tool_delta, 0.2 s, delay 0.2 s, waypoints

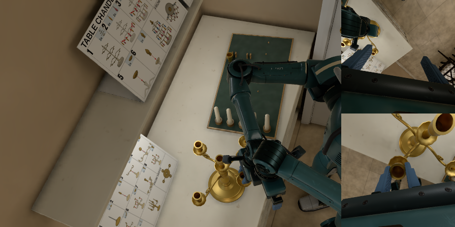R -15 1337 478, -26 97 -5, -22 0 98, 30. L 52 1045 341, 0 100 0, 22 0 -98, 110. Base. Camera 1626, -18 85 49, 98 21 0

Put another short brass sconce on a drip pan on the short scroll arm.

R499500503501500501470 L500500499 B499500500
